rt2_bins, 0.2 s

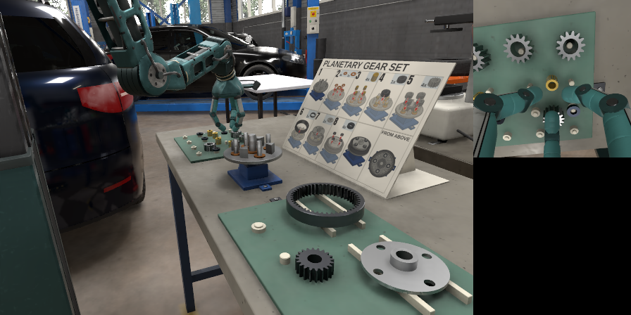R 455 200 70, -1 -1 -100, -72 -69 1, 27, tips 0 -22 153, 19 11 152, -19 11 152. Base. Camera -18 -715 318, 45 83 -32, 87 -49 -5

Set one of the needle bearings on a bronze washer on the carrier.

0 128 129 125 128 128 129 207 128 128 128 128 128 128 128 128 128 128 128 128
